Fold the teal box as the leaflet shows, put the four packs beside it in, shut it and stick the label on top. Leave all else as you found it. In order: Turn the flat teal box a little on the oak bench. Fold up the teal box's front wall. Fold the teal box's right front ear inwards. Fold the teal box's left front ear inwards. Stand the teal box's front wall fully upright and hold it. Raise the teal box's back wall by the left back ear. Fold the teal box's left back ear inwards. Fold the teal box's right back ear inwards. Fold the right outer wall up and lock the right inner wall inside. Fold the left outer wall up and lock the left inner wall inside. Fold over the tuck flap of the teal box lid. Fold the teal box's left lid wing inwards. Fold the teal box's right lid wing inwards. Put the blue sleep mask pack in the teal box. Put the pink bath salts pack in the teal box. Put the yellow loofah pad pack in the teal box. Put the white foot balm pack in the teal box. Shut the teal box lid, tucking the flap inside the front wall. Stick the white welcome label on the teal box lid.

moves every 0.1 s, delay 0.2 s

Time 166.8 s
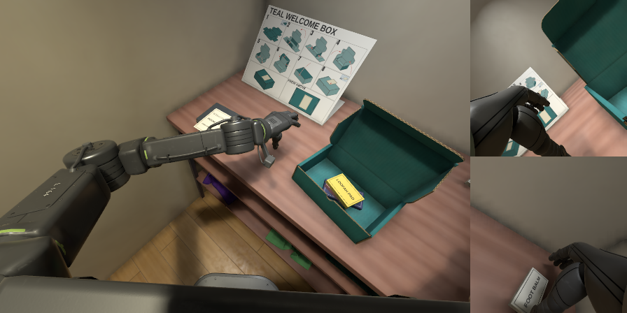C555 R688627319500600500587500550081t512490603i518589604m503589606r490590602l477585587e615586253 L537610345540587530431550447078t513506605i518415606m503415605r489415602l477415588e429587305 E503554

hold
hold
R498499499
R497499499
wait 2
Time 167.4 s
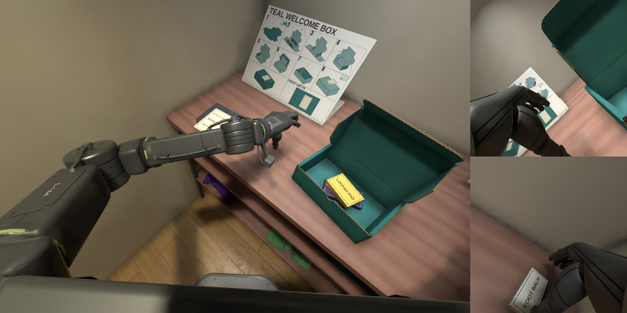C555 R689627319500600500587500550081t512490603i518589604m503589606r490590602l477585587e616586254 L537610345540587530431550447078t513506605i518415606m503415605r489415602l477415588e429587306 E503554

R498499499
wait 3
R498508499
R498518500
R498524500
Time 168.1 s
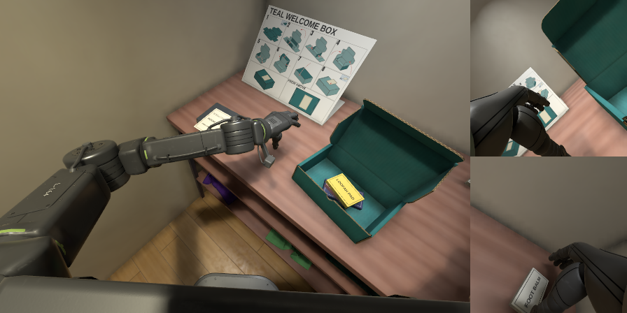C555 R688627319500600500587500550081t512490603i518589604m503589606r490590602l477585587e615586254 L537610345540587530431550447078t513506605i518415606m503415605r489415602l477415588e429587306 E503554

R498523500t500502501i500497501m500498500r500498500l500497502
R498517499t500504501i500495501m500495499r500495500l500495503
R498511499t500505501m500496500
Rt500505501i500494500m500495500r499496500l500496502
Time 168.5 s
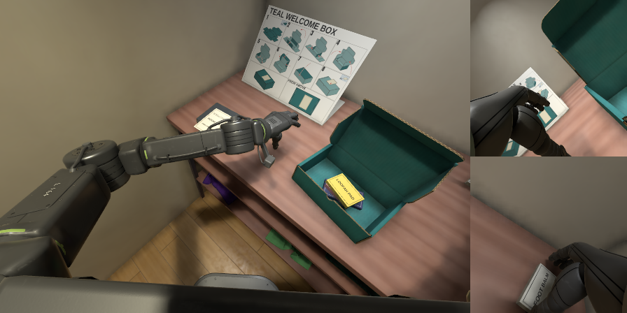C555 R688634320500600500587500550081t512490603i518589604m503589606r490589602l477584588e614588255 L537610345540587530431550447078t513506605i518415606m503415605r489415602l477415588e429587306 E503554

Ri500495500m500495500r499496500l500495502
Ri500495500m500495500r500496500l500495501
Ri500495500m500495500r500496500l500495501
Rt500502499i500495500m500495500r500496500l500495500
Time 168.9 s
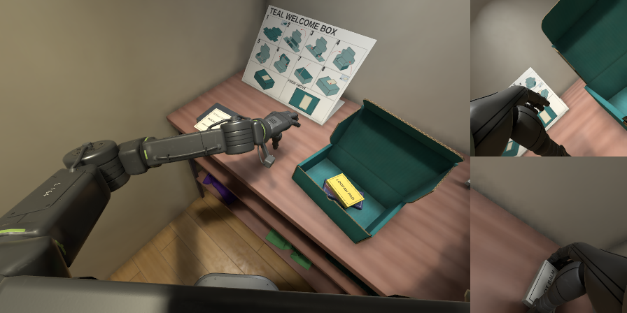C555 R688637320500600500587500550074t512495605i518580605m503583605r489583602l477577591e614588256 L537610345540587530431550447078t513506605i518415606m503415605r489415602l477415588e429587306 E503554

Rt500502499i500495500m500495500r500496500l500495500
Rt500498500i499500500m500495500r500496500l500495500
Rm500495500r500496500l500495500
Ri500501500m500495500r500496500l500495500
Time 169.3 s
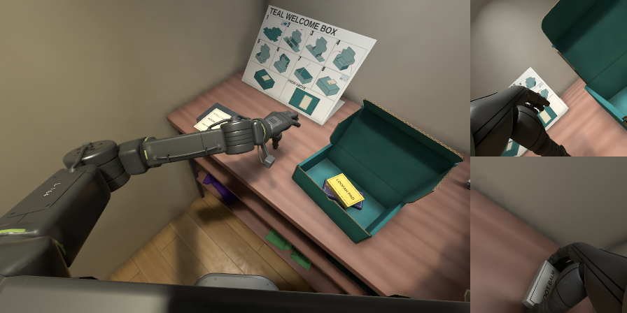C555 R688637320500600500587500550067t512497604i518576605m503578605r489578602l477570592e614588256 L537610345540587530431550447078t513506605i518415606m503415605r489415602l477415588e429587306 E503554

Rm500495500r500496500l500496500
Rt500502500i500499500m500500501r500495500l500507500
Rt500507501i500496500m500500501r500497500
Rt500513502i500494500m500499500r500499500
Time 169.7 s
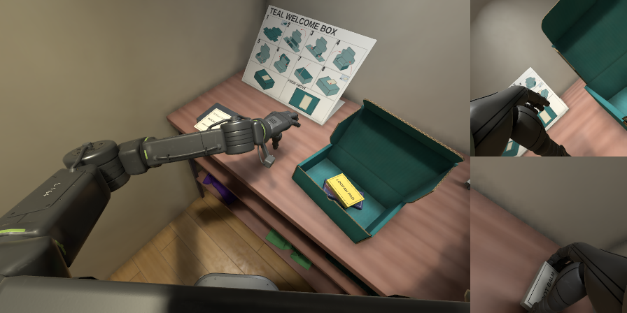C555 R688637320500600500587500550069t513493604i518577605m503574605r489574602l477564592e614588256 L537610345540587530431550447078t513506605i518415606m503415605r489415602l477415588e429587306 E503554

Rt500513502i500494500m500497499r500499500
R499495499i500494500m500495499
R499485499t499511501i500493500r500497500l500498500
R496472496502500496500
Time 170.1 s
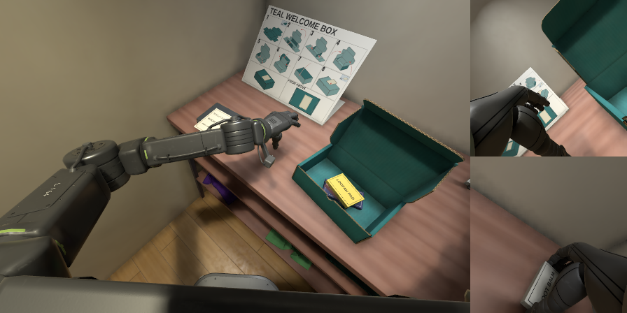C555 R688637320500600500587500550065t513497605i518574605m503574605r489573602l477572592e614588256 L537610345540587530431550447078t513506605i518415606m503415605r489415602l477415588e430587306 E503554

R489460491506501490500
R477458483509501484500
R465464475511500481500
R456473469512500481500
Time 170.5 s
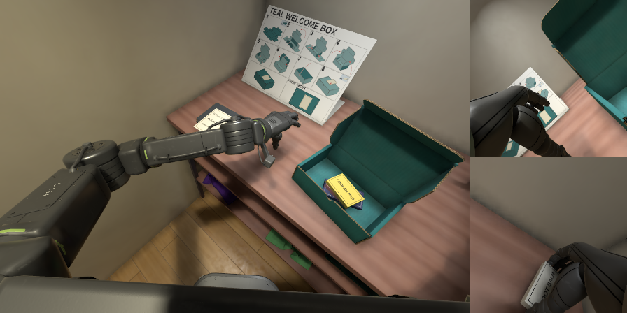C555 R687630319505600502587495550064t513497605i518573605m503573605r489573602l477570592e614590250 L537610345540587530431550447078t513506605i518415606m503415605r489415602l477415588e429587305 E503554

R453479465512501480500
R453482464512501480500
R453484463512501480500
R453485463512501480500
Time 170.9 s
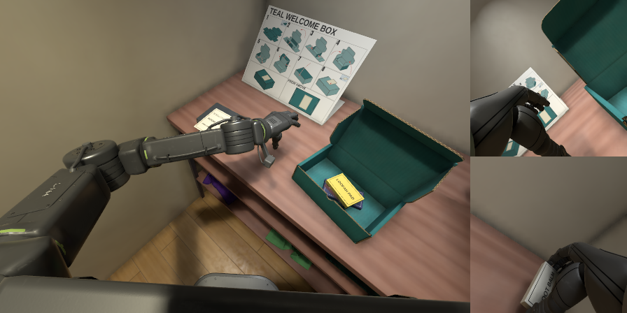C555 R677620312525596513583472547064t513497605i518573605m503573605r489573602l477570592e609601228 L537610346540587530431550447078t513506605i518415606m503415605r489415602l477415588e429587306 E503554

R453485463512501480500
R461487469510501484500
R476491481506501490500
hold
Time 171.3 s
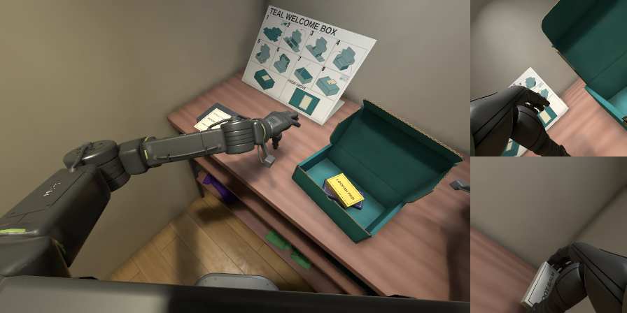C555 R659613300550583527572444540064t513497605i518573605m503573605r489573602l477570592e593612211 L537610346540587530431550447078t513506605i518415606m503415605r489415602l477415588e430587306 E503554

hold
R499500499
hold
hold
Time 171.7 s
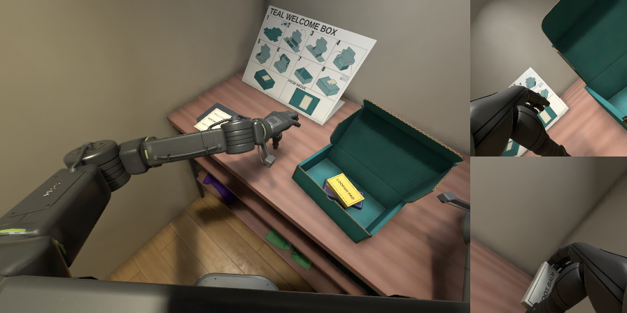C555 R654611295557577530567436536064t513497605i518573605m503573605r489573602l477570592e585615207 L538610346540587530431550447078t513506605i518415606m503415605r489415602l477415588e430587306 E503554

R499500499 L498500499
Re501497499
Re499494499 Le501497498
Re496491499 Le501495497
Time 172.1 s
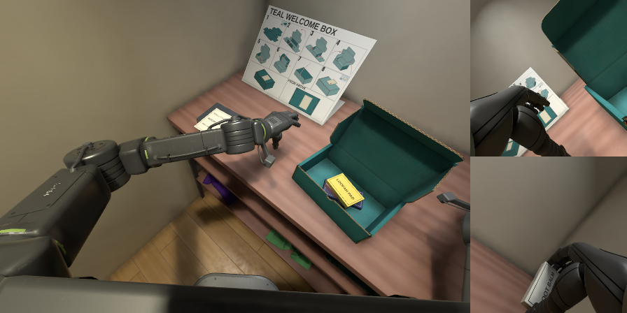C555 R654611295557577530567436536064t513497605i518573605m503573605r489573602l477570592e585615207 L538610346540587530431550447078t513506605i518415606m503415605r489415602l477415588e430588306 E503554

Re493489500 Le502493496
Re491487501 L499500499e502492495
Re489485501 Le502491493
Re488483502 Le503490493
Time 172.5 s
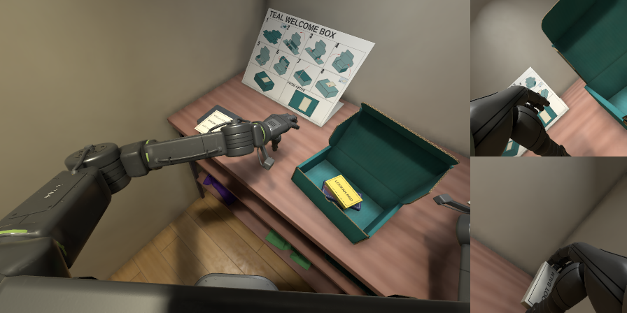C555 R654614295557576530567436536064t513497605i518573605m503573605r489573602l477570592e583616206 L537613346540587530431550447078t513506605i518415606m503415605r489415602l477415588e430589305 E503554

Re487482502 Le503489492
Re487481503 Le503488492
Re487481504 Le504487491
Re487480505 Le504487491
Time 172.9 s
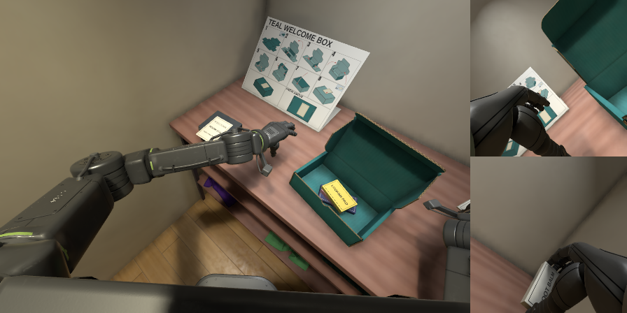C555 R654621295557577530567436536064t513497605i518573605m503573605r489573602l477570592e580617207 L537620346540587530431550447078t513506605i518415606m503415605r489415602l477415588e431592303 E503554

Re487480505 Le505487491
Re487480506 Le505487491
Re488481507 Le505487491
Re489482507 L499499499e505488492
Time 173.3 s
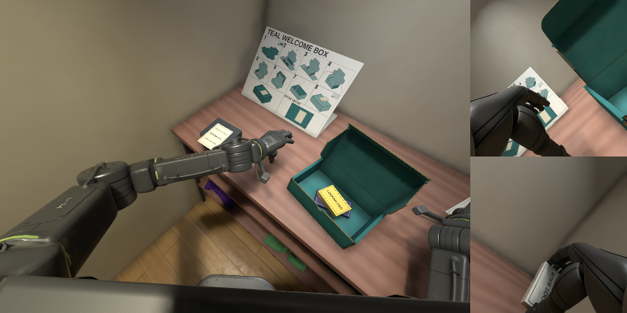C555 R654631295557577530567436536064t513497605i518573605m503573605r489573602l477570592e575620208 L538630346540587530431550447078t513506605i518415606m503415605r489415602l477415588e432598299 E503554

Re490484506 Le505489493
Re491487506 Le504490494
R499498499e493489505 Le504492495
Re495491504 L499498499
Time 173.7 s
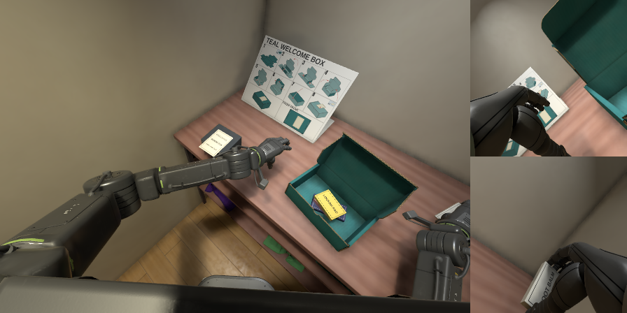C555 R654639295557577530567436536064t513497605i518573605m503573605r489573602l477570592e571621210 L537637346540587530431550447078t513506605i518415606m503415605r489415602l477415588e433601296 E503554

R499498499
hold
hold
hold
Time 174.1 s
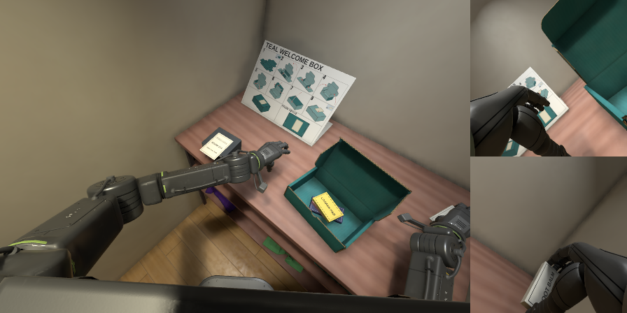C555 R654644295557577530567436536064t513497605i518573605m503573605r489573602l477570592e569623212 L537643346540587530431550447078t513506605i518415606m503415605r489415602l477415588e434604295 E503554

R498498500
L498499499 B500500499
R498499501 B500500498
R498499502500499500500 L497499499500499500500 B500501497
R498499503 L496499500 B500501497
R498498504 L495499500 B500501496
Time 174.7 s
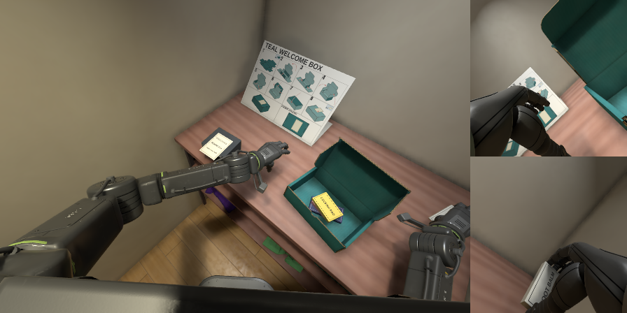C555 R654644296557577530567436536064t513497605i518573605m503573605r489573602l477570592e569623212 L537643346540587530431550447078t513506605i518415606m503415605r489415602l477415588e434604295 E503554

R497498506500498500500 L495499500500499500500 B501502495
R497499507 L495499500500498500500 B501502494
R496499508500498500500 L493499501 B501502493
R496499508501498500500 L493499501500498500500 B500502492
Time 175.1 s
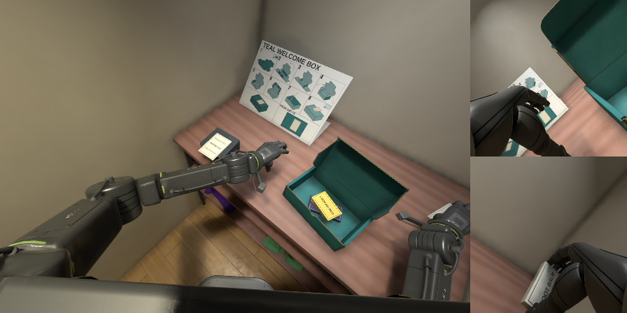C555 R653644297556577531567436537064t513497605i518573605m503573605r489573602l477570592e570623213 L536642346539587530432550447078t513506605i518415606m503415605r489415602l477415588e433604295 E503554

R496499509501498500500 L493499500500498500500 B500502491
R495499510500498500500 L492499500500498500500 B501503490
R495499511500497500500 L491499500500497500500 B501503490
R494498513500497500500 L490500502500497500500 B501503489
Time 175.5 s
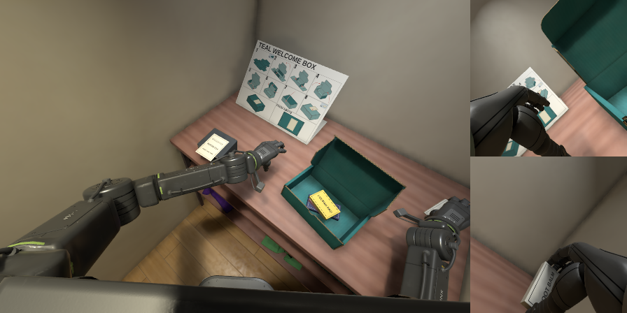C555 R652644300555576533566436539064t513497605i518573605m503573605r489573602l477570592e570623214 L534642347538587531433550445078t513506605i518415606m503415605r489415602l477415588e432605293 E503554

R494498514500497500500 L490500502500497500500 B501503488
R494499514500497500500 L490499501501497500500 B501504487
R493499515500496500500 L489499501501497499500 B501504487
R492498516500496500500 L488499500500496499500 B501504486
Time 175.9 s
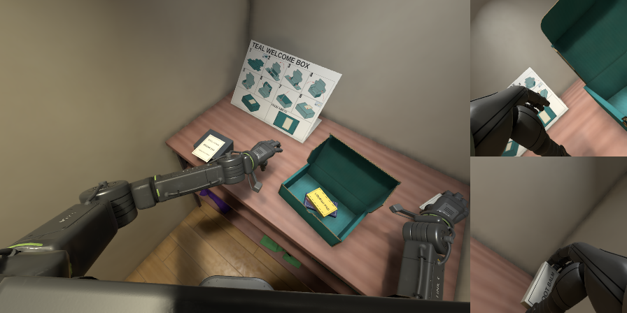C555 R651644305554577534565436541064t513497605i518573605m503573605r489573602l477570592e571624217 L531643347537587532435549443078t513506605i518415606m503415605r489415602l477415588e431605292 E503554

R492498517500496500500 L487499501500496500500 B501504485
R492499517500496500500 L487500501500496500500 B501504484
R491499518500496500500 L486500501500496500500 B501504484
R490499519500496500500 L486499501500496500500 B501505483
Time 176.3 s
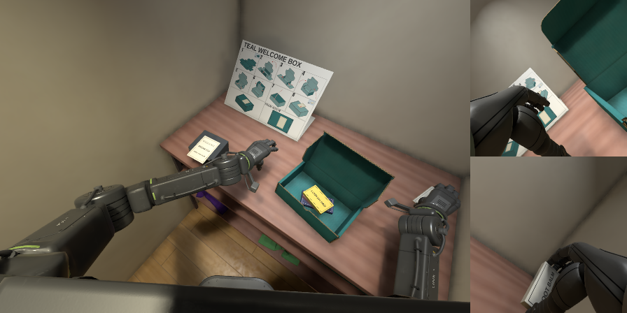C555 R649644311553577536563436544064t513497605i518573605m503573605r489573602l477570592e573624220 L528642348536587534438550440078t513506605i518415606m503415605r489415602l477415588e428607290 E503554

R489499519500496500500 L485499501500495500500 B501505482
R488498520501495500500 L484499501500495500500 B501505481
R488498521501495500500 L484499500500495500500 B501505481
R488499522500495500500e506498512 L484499500500495500500 B502505481
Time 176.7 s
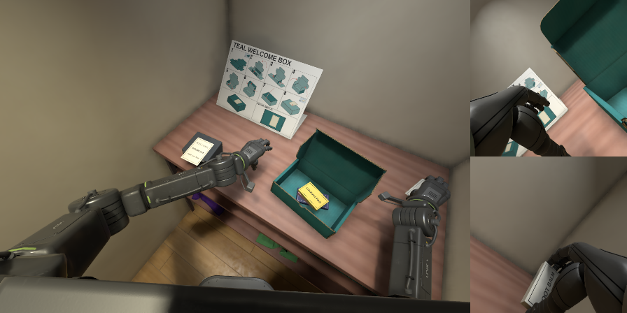C555 R646644318551577539561436547064t513497605i518573605m503573605r489573602l477570592e573624223 L523642349534587536440550437078t513506605i518415606m503415605r489415602l477415588e425608288 E503554

R488499522500495500500 L484500500500495500500 B502505480
R487499522500494500500 L483500501500495500500 B502506479
R486499522500494500500i499495500m501497500r501497499 L483499500500495500500 B501506479
R484498522500494500500 L482499498501495500500e490500493 B501506479
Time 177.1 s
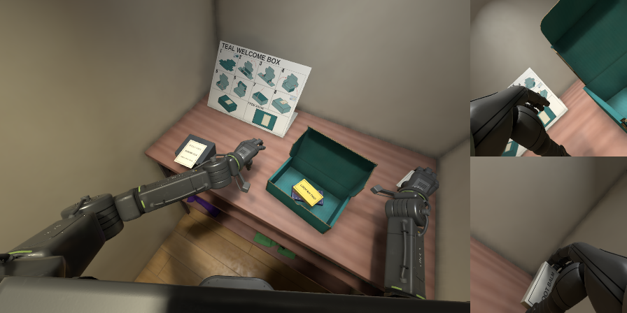C555 R642644326549577542558436550064t513497605i518573605m503573605r489573602l477570592e575624228 L518643349532587538444550433078t513506605i518415606m503415605r489415602l477415588e423609285 E503554

R484498523501494500500 L481499498501494500500 B502506478
R484499523500494500500 L481500499500494500500 B502506478
R483499524500494500500 L481500499500494500500 B502506477
R482499524500494500500 L481500499500494500500 B501506477
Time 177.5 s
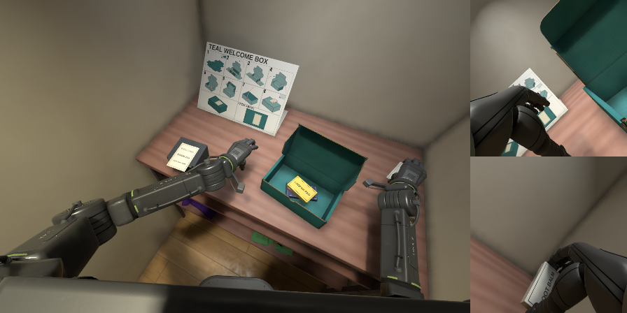C555 R637644334546577545554436554064t513497605i517573605m504573605r490573602l477570592e576624232 L512643350530587540449550430078t513506605i518415606m503415605r489415602l477415588e419609283 E503554

R482498524501494500500 L481499497500494500500 B501507476
R481499523501494500500 L481499496500494500500 B502507476
R480499523500494500500 L480499497500494500500 B502507476
R479499524500494500500 L480500498500494500500 B502506476
